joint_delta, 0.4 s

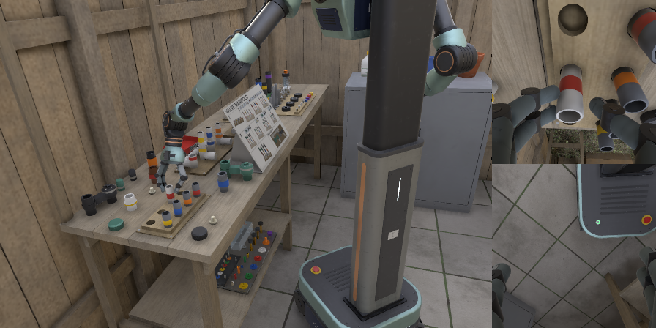R joints -40 0 92 0 -52 -90, 119 -236 750, 0 0 -100, 0 100 0, 126, tips 0 -75 146, 12 74 147, -12 74 147. L joints -17 50 58 38 -64 29, 172 701 856, -30 29 -91, -70 -71 0, 30, tips 0 25 145, 12 -22 147, -12 -22 146. Torso joints 918. Base. Camera -944 830 1451, 84 -32 -43, -39 -92 -8

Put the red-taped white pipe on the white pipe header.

L504496495495502498487t500494500i500508500m500508500 B500500500
